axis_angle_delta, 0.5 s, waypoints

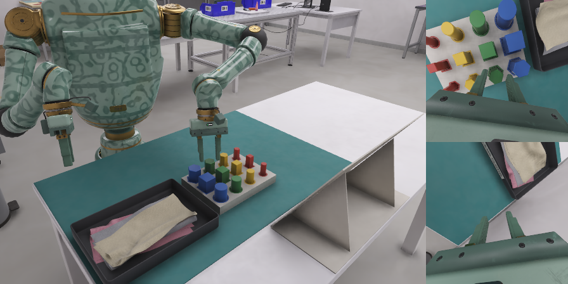R 496 -159 906, 34 0 -94, 94 0 34, 39. L 500 236 837, 26 -4 -97, -16 -99 0, 40. Base. Camera 1296 -50 1367, -82 30 -49, 34 94 1

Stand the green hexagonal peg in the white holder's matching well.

right position: 0.0 0.0 0.0; gripper: 6.9
left position: -3.4 2.3 6.1; rotation: 0.38 0.22 0.90 0.3; gripper: 7.1
base: 0.0 0.0 0.0
